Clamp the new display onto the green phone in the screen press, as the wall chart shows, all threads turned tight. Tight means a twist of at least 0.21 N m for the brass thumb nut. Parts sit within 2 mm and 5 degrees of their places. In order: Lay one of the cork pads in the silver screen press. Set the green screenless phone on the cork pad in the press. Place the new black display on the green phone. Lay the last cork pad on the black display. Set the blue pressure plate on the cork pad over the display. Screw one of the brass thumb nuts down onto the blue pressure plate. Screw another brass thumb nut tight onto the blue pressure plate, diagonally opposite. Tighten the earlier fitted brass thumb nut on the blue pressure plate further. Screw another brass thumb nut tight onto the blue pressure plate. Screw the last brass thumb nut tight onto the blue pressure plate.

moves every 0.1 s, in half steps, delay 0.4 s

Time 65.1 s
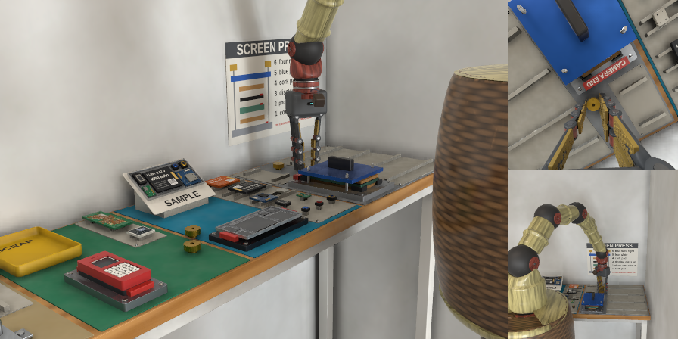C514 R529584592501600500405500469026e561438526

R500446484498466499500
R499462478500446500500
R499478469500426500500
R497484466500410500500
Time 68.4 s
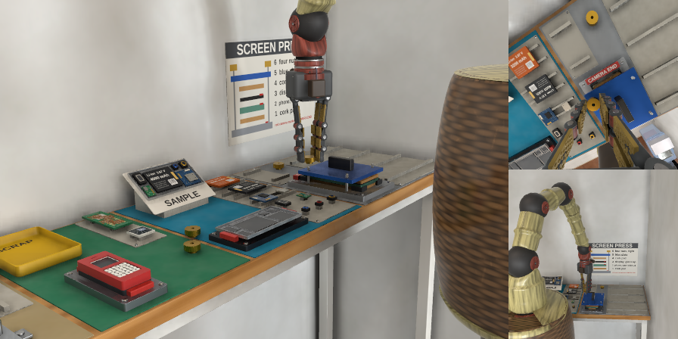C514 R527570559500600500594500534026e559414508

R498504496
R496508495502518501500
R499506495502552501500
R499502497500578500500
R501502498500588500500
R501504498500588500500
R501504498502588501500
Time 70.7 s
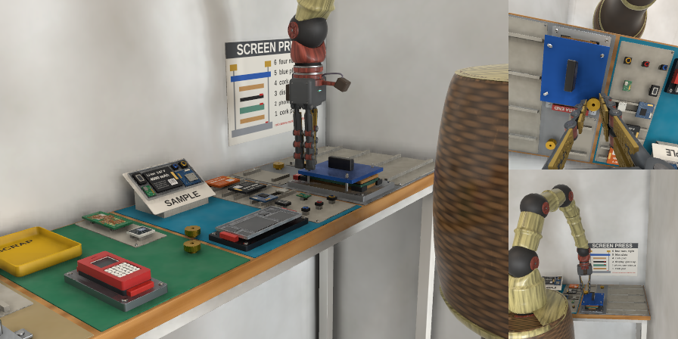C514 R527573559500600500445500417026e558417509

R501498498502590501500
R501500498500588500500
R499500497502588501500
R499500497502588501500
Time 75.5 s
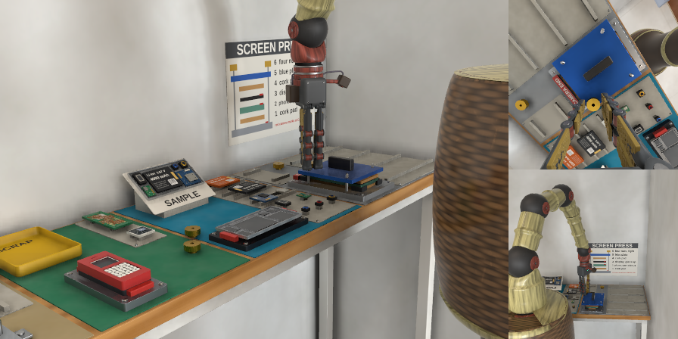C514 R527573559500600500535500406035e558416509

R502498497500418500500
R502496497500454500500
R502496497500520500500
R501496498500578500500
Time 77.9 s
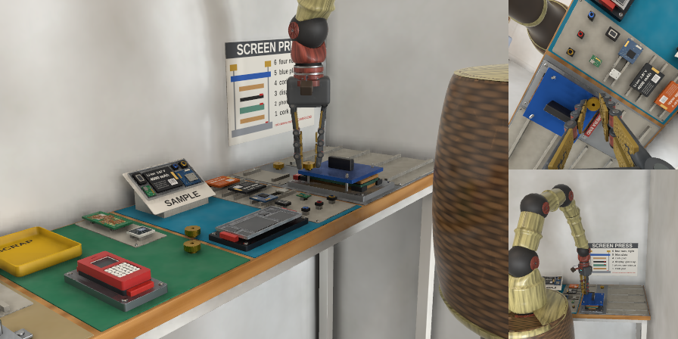C514 R527573559500600500402500521026e558416509

R499496497500616500500
R499496497502618501500
R499496497502618501500
R499496497502614501510
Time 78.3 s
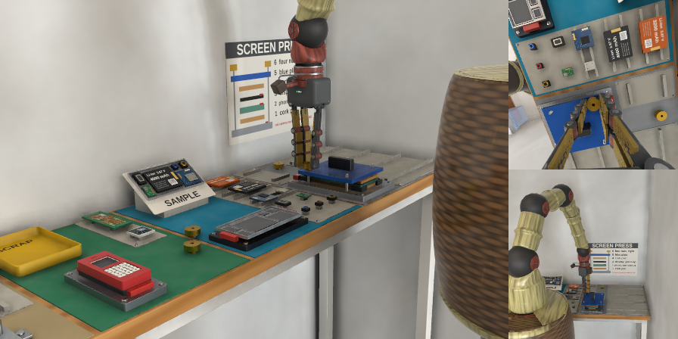C514 R527573559500600500450500586026e558416509

R499496497502594501509
R499496497502570501500
R499496497500540500500
hold
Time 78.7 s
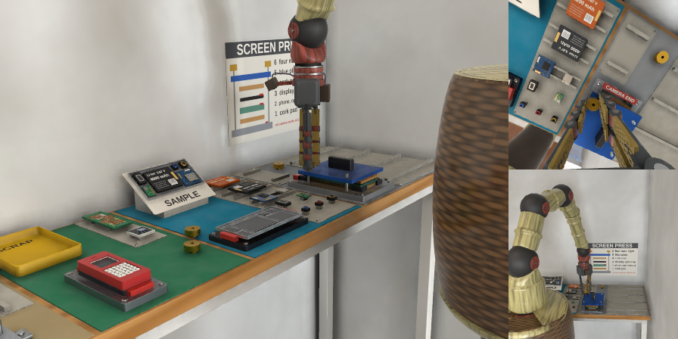C514 R527573559500600500529500596026e558416509

R501498498
hold
hold
hold
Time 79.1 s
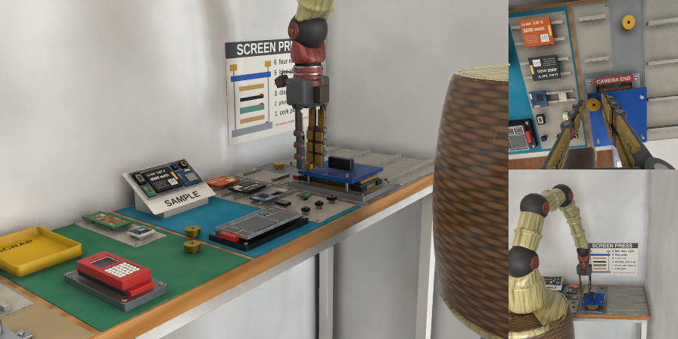C514 R526573558500600500573500569035e558416509

R502496497500454500500
R502496497500408500500
R501496498500384500500
R501496498500382500500
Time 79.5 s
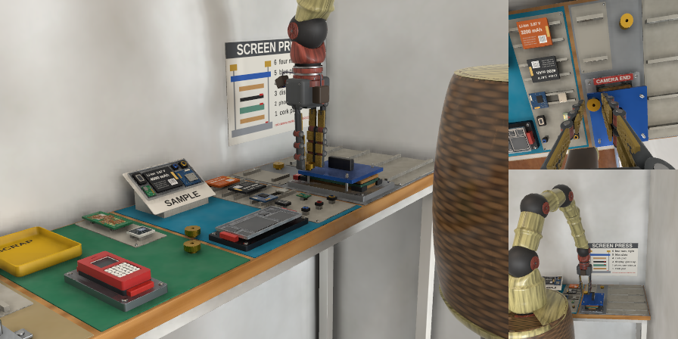C514 R527573559500600500573500568035e558417509

R501496498500382500500
R502496497500382500500
R502494497500382500500
R502496497500382500500
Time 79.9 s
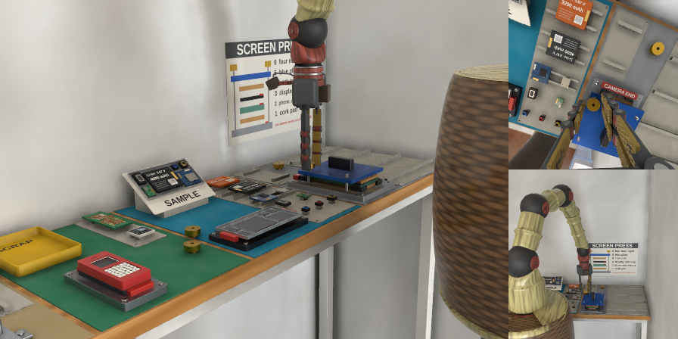C514 R527573559500600500521500598035e558416509

R501496498500382500500
R501496498500382500500
R501496498500382500500
R501496498500382500500
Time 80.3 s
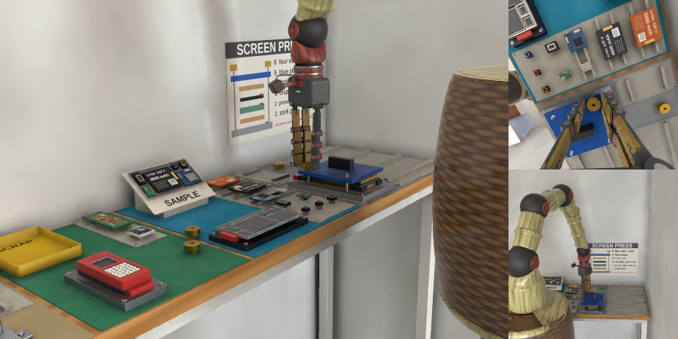C514 R527573558500600500442500581035e558416509

R501496498500382500500
R501496498500382500500
R501496498500382500500
R501496498501382498500
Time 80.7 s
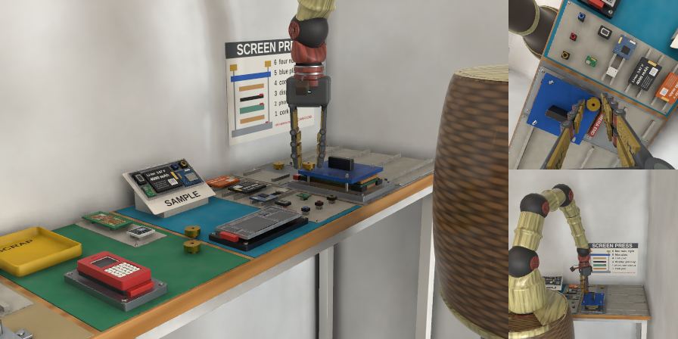C514 R527573559500600500401500512035e558416509

R499496497501382498500
R499498497500382500500
R499498497500382500500
R501496498500382500500
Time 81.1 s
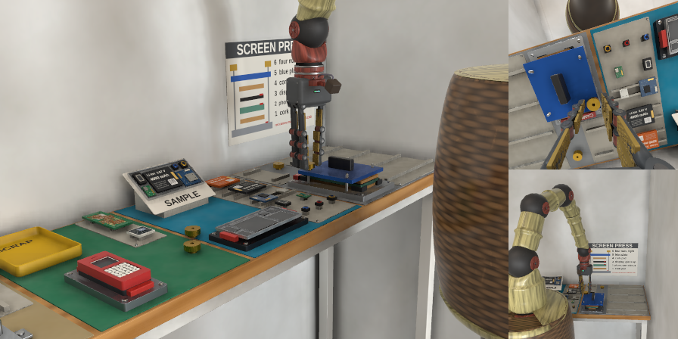C514 R527573559499600500424500435035e559416509

R499496497500382500500
R501496498500382500500
R500498496500382500500
R500496496500382500500
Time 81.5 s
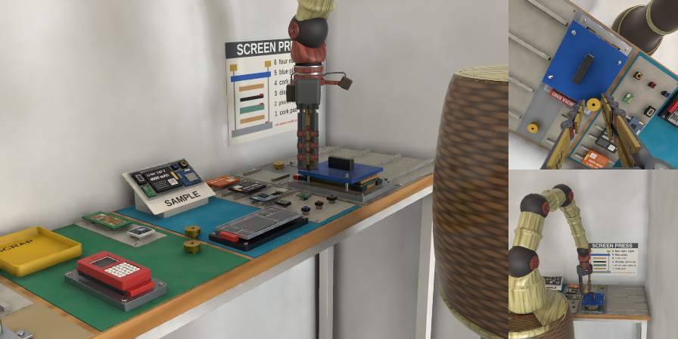C514 R527573559500600500497500400035e558416509

R500496496500382500500
R501496498500382500487
R501496498500386500500
R501496498500394500500
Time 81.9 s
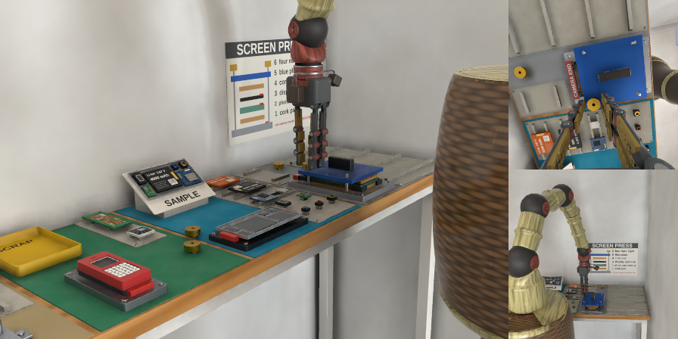C514 R527573559500600500572500431035e558416510

R500496496502418501500
R500498496502452501500
R500498496500518500500
R499498497500578500500
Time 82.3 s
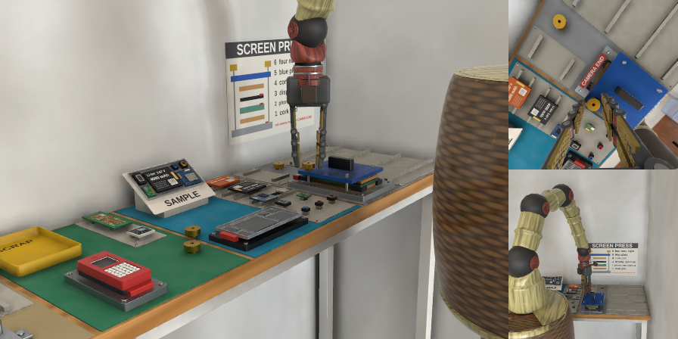C514 R527573559500600500600500505033e558416510

R499498497500610500494
R501498498500618500500
R501498498500618500500
R501498498500618500500
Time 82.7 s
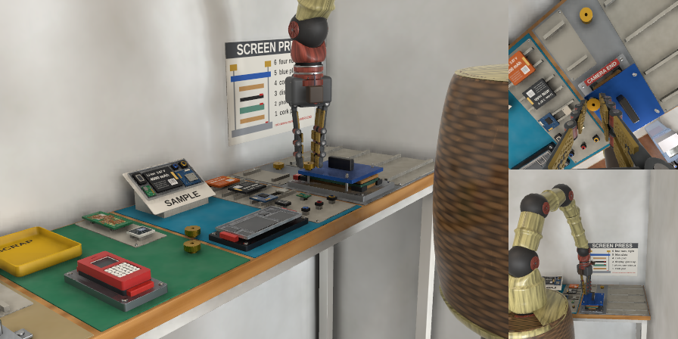C514 R527573559500600500598500519026e558416509

R499498497500616500500
R499498497500616500500
R499498497502616501500
R499498497502616501500
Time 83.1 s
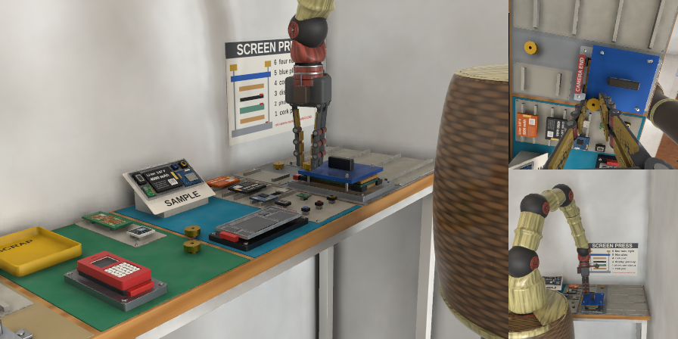C514 R527573559500600500581500442026e558416509

R501498498502616501500
R501498498502616501500
R501498498502616501500
R501498498502616501500
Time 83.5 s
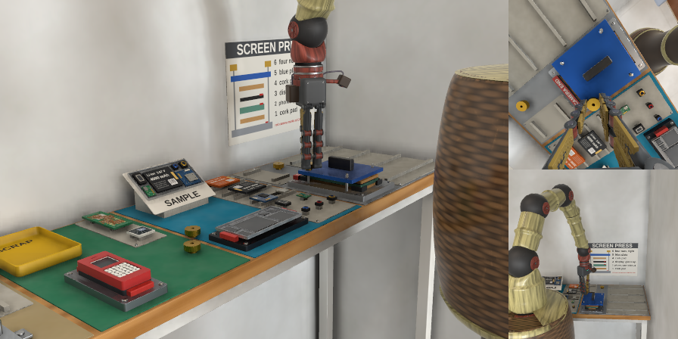C514 R527573559500600500513500401026e558416509

R501498498502616501500
R501498498500616500500
R501498498500616500500
R501498498502618501500
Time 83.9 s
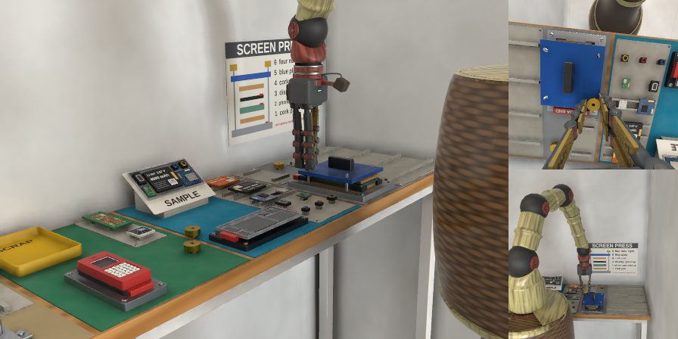C514 R527573559500600500437500423026e558416509

R501498498502618501500
R501498498502616501500
R501498498502616501500
R501498498502616501500
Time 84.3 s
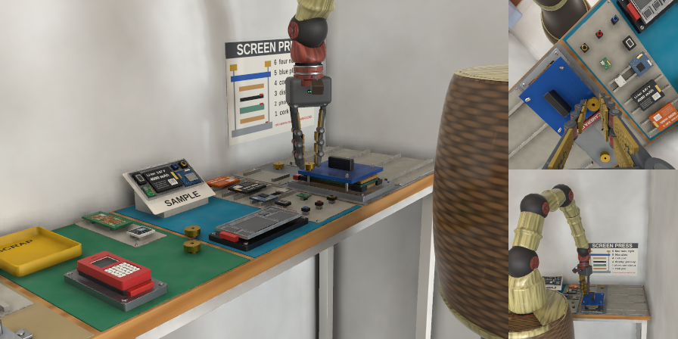C514 R527573559500600500400500493026e558416509

R501498498502616501500
R501498498502616501500
R501498498502616501500
R501498498502616501500
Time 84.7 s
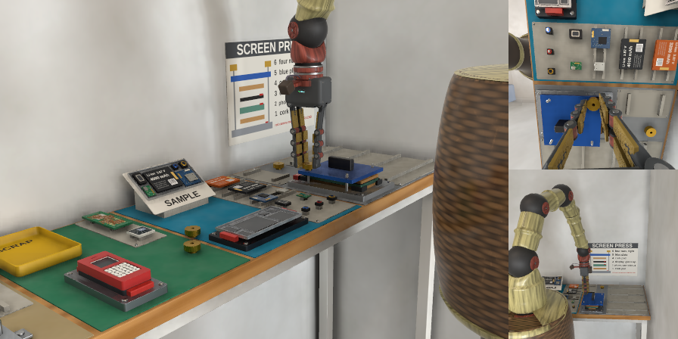C514 R527573559500600500427500568026e558416509

R501498498502616501500
R501498498500614500510
R501498498500594500509
R499498497500570500500
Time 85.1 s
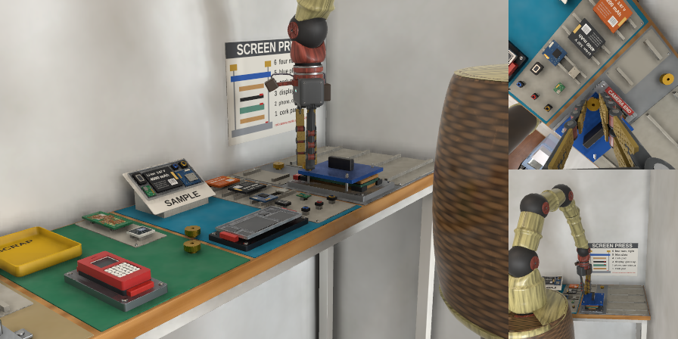C514 R527573559500600500500500600026e558416509

R500498496502538501500
hold
R501496498500502500500
R501496498
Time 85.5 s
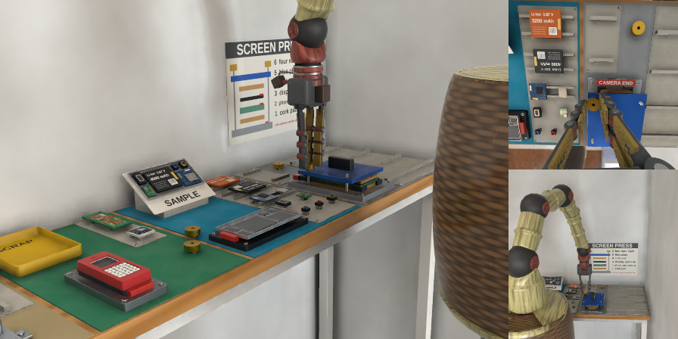C514 R527573559500600500566500575028e558416509

hold
hold
R501496498500454500500
R501496498500408500500
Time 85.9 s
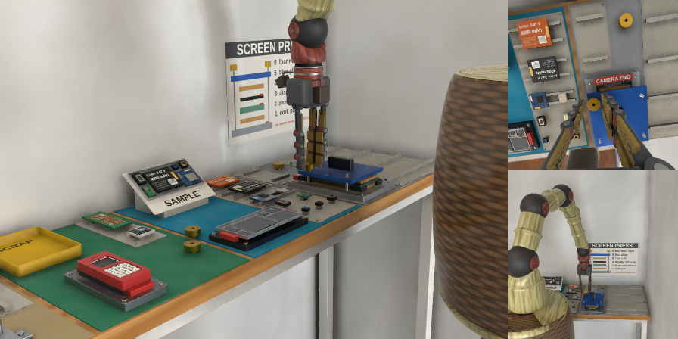C514 R527573559500600500574500567035e558416509

R501496498500384500500
R502496497500382500500
R502496497500382500500
R502496497500382500500
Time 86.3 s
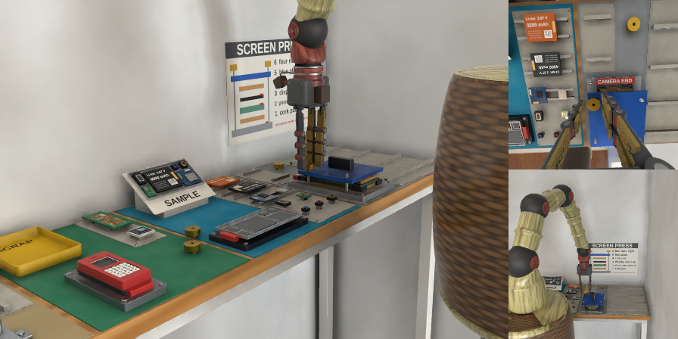C514 R527573559500600500559500581035e558417509

R501496498500382500500
R501496498500382500500
R501498498500382500500
R501498498500382500500
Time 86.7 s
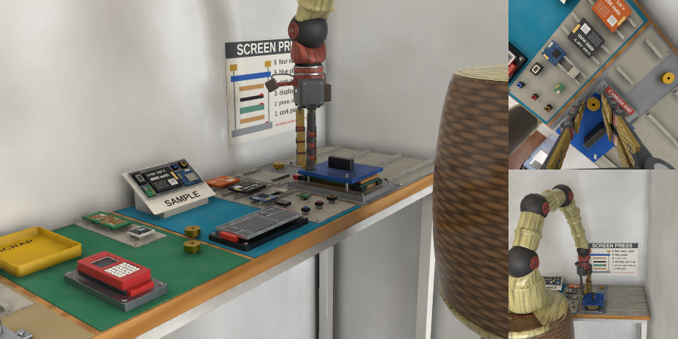C514 R527573559500600500481500598035e558416509

R501496498500382500500
R501496498500382500500
R502496497500382500500
R501496498500382500500
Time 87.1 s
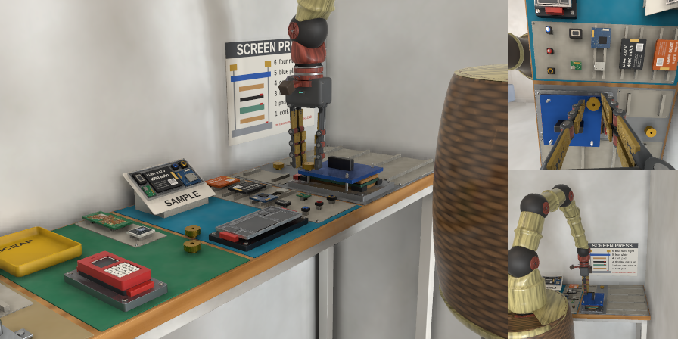C514 R527574559500600500414500552035e558416509

R501496498500382500500
R499498497500382500500
R499498497500382500500
R499496497500382500500
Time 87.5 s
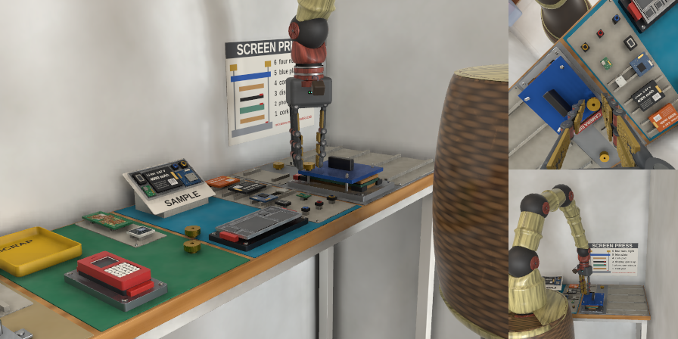C514 R527573559500600500404500472035e558416509

R501496498501382498500
R501496498501382498500
R499496497500382500500
R499496497500382500500
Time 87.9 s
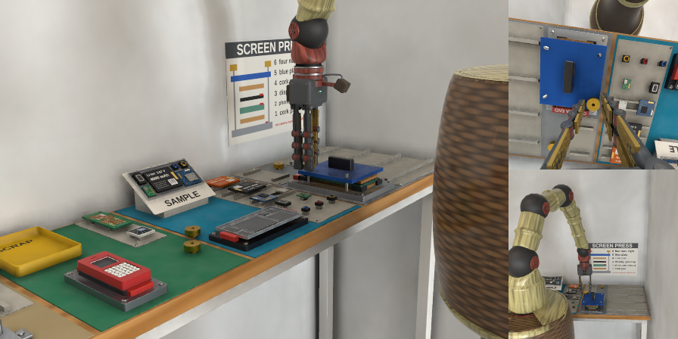C514 R527573559500600500456500410035e558416510

R502498497500382500500
R500498496500382500500
R500496496500382500500
R499496497500382500487
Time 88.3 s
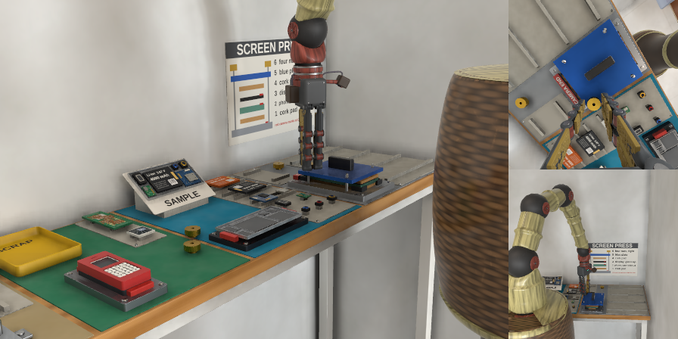C514 R526573559500600500537500407035e558416510

R501496498500384500500
R502498497500394500500
R502496497500418500500
R500496496500454500500
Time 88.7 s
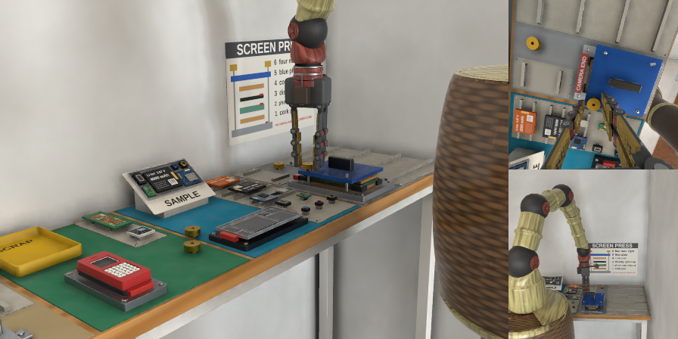C514 R526573559500600500594500465035e558416510

R499496497500518500500
R499496497500578500500
R499496497502610501494
R499496497502616501500
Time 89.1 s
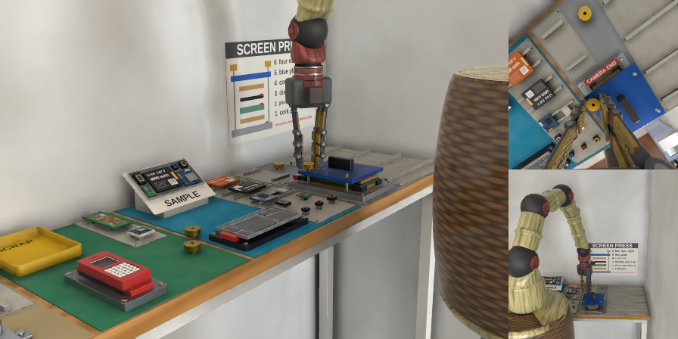C514 R527574559500600500595500530026e558416510

R501496498500616500500
R501496498500616500500
R501496498500616500500
R501496498500616500500
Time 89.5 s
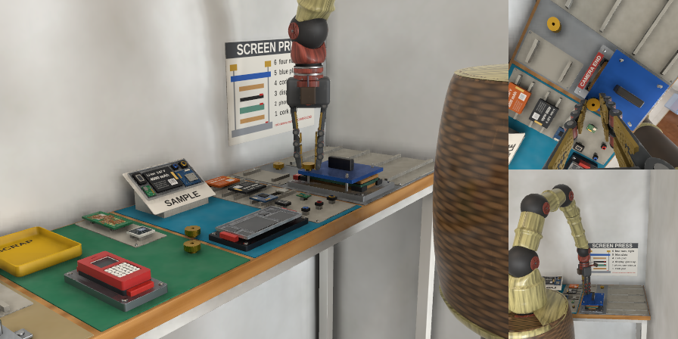C514 R527574559500600501598500478026e558416510

R501496498500616500500
R501496498502616501500
R501496498502616501500
R501496498502616501500
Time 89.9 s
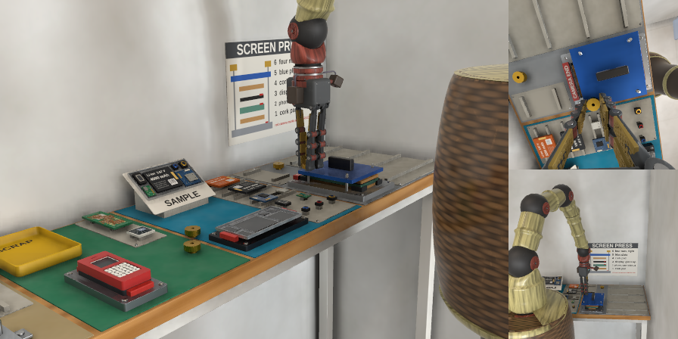C514 R527574559500600500551500414026e558416510

R501496498500616500500
R501496498500618500500
R501496498502618501500
R502496497502616501500
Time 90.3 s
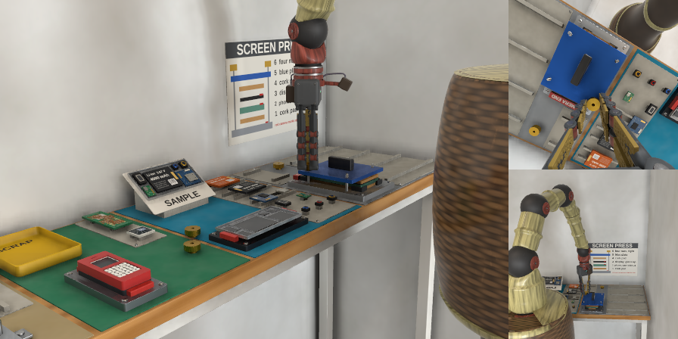C514 R527574559500600500472500404026e558416510

R502496497502616501500
R502496497500616500500
R502496497500616500500
R502496497500616500500
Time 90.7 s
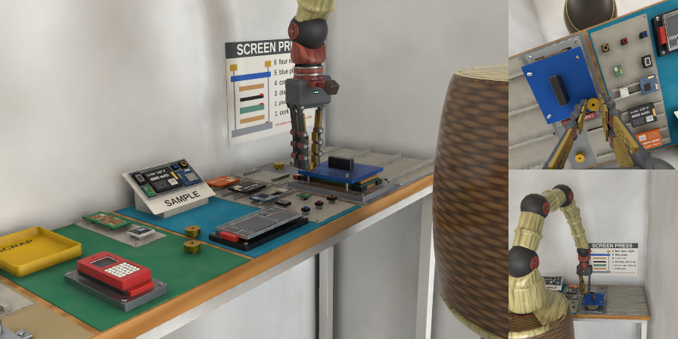C514 R527574559500600500411500455026e558417510

R500496496500616500500
R500496496500616500500
R500496496502616501500
R500496496502616501500
